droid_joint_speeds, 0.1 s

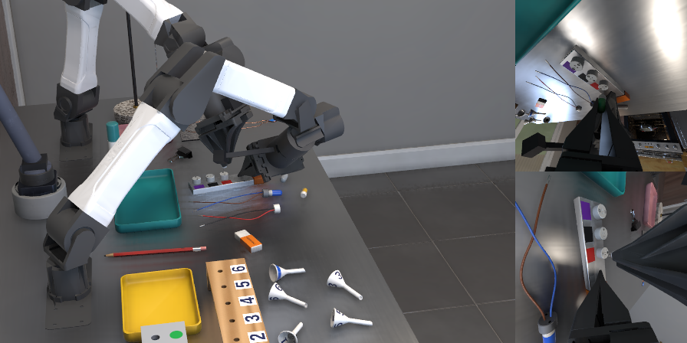R joints 27 49 71 53 41 10, 391 18 21, -27 71 -65, -22 61 76, 0. L joints 43 14 107 29 91 1, 358 21 53, 37 -33 -87, 67 74 1, 10. Camera 183 -1492 779, 14 89 -44, 99 -17 -2

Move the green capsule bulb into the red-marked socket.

[0.00, 0.00, 0.00, 0.00, 0.00, 0.00, 1.00, 0.00, 0.14, 0.00, 0.01, 0.01, 0.00, 0.92]
